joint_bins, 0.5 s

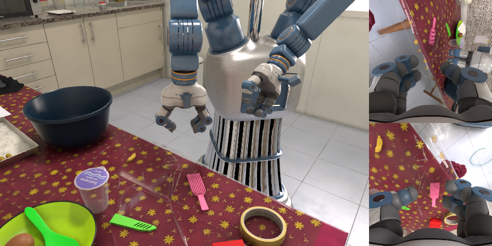R joints 15 42 -7 92 -24 40 -95, 503 -352 123, 2 -3 -100, -4 100 -3, 38, tips 0 -31 107, 15 30 109, -15 30 109. L joints -4 59 25 118 8 -29 114, 463 -163 153, 47 -64 -61, 23 -58 78, 32, tips 0 27 115, 15 -27 116, -15 -27 116. Torso joints 128. Camera 1105 -419 466, -87 10 -48, 12 99 -1

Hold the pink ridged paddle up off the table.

126 169 130 86 128 130 132 85 128 127 129 128 128 129 128 128 129 144 188 147 114 74 53 151 74 128 128 129 128 129 128 128 129 128 128
